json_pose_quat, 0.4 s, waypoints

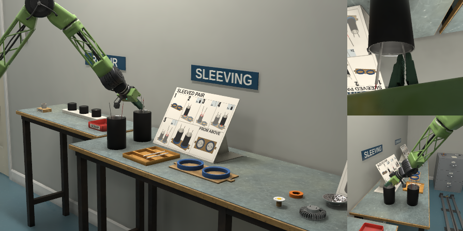R 916 159 154, 61 40 -69, -62 78 -10, 6. Base. Camera 835 -2252 627, 10 97 -21, 100 -10 1
{"arm": {"position": [0.916, 0.159, 0.154], "rotation": [0.387, -0.323, 0.860, 0.086], "gripper": 0.006}, "base": [0.000, 0.000, 0.000]}

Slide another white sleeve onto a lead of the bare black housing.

{"arm": {"position": [0.914, 0.158, 0.158], "rotation": [0.386, -0.323, 0.860, 0.086], "gripper": 0.019}}
